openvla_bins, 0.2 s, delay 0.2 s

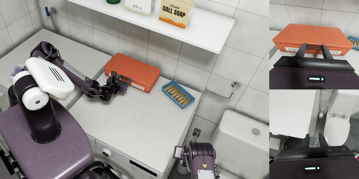R 208 277 1047, 4 27 96, 97 22 -10, 32. L -57 -64 1453, 42 -40 82, 89 38 -27, 54. Base. Camera 1118, 5 -66 -75

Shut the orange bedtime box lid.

128 128 128 128 128 128 75 128 128 129 128 128 128 174 128 128 128
